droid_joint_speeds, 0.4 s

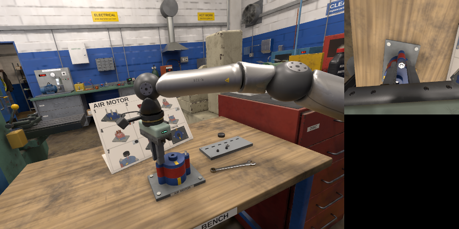R joints 53 64 67 51 124 -90 -36, 630 -337 105, 0 0 -100, 47 -88 0, 21. Torso joints 465. Base. Camera 623 102 377, -11 -95 -29, -98 15 -11

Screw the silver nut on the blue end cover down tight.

[0.02, 0.09, 0.22, -0.02, -0.21, -0.10, -2.19, 0.81, 0.000, 0.000, 0.000, 0.000]
